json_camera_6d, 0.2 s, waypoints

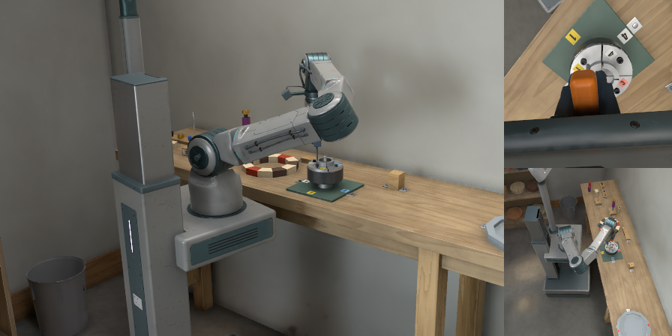R 188 -78 1962, 3 95 32, -13 -32 94, 17. Base. Camera 720, -4 -95 -32
{"arm": {"position": [0.188, -0.078, 1.962], "rotation": [-0.991, 0.070, -0.116, -0.133, -0.317, 0.939], "gripper": 0.017}, "base": [0.000, 0.000, 0.000]}

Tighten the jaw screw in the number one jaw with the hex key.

{"arm": {"position": [0.188, -0.076, 1.957], "rotation": [-0.843, 0.193, -0.503, -0.538, -0.259, 0.802], "gripper": 0.000}, "base": [0.000, 0.000, 0.000]}
